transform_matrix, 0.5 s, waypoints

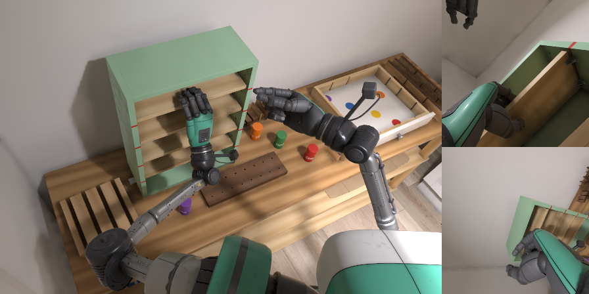R 399 261 597, -26 94 21, 83 33 -45, 9, tips 16 29 125, 15 64 125, 6 43 74, -10 40 66, -22 39 59. L 507 450 405, 69 71 14, -4 23 -97, 25, tips 15 -27 125, 21 -68 126, 4 -66 126, -12 -66 121, -28 -68 109. Base. Camera -130 236 1126, 57 10 -81, 30 -95 10
right matrix: 0.493 0.831 -0.257 0.399 -0.055 0.325 0.944 0.261 0.868 -0.451 0.206 0.597; gripper: 0.009; thumb: 0.016 0.029 0.125; index: 0.015 0.064 0.125; middle: 0.006 0.043 0.074; ring: -0.010 0.040 0.066; little: -0.022 0.039 0.059
left matrix: 0.723 -0.044 0.689 0.507 -0.663 0.232 0.711 0.450 -0.191 -0.972 0.139 0.405; gripper: 0.025; thumb: 0.015 -0.027 0.125; index: 0.021 -0.068 0.126; middle: 0.004 -0.066 0.126; ring: -0.012 -0.066 0.121; little: -0.028 -0.068 0.109
base: 0.000 0.000 0.000

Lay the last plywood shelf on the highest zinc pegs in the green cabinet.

right matrix: 0.493 0.831 -0.258 0.399 -0.055 0.325 0.944 0.261 0.869 -0.451 0.206 0.597; gripper: 0.010; thumb: 0.015 0.030 0.124; little: -0.021 0.039 0.059
left matrix: 0.724 -0.043 0.689 0.494 -0.663 0.232 0.711 0.437 -0.191 -0.972 0.139 0.405; gripper: 0.026; thumb: 0.015 -0.026 0.125; index: 0.022 -0.067 0.126; ring: -0.012 -0.067 0.121; little: -0.028 -0.070 0.109
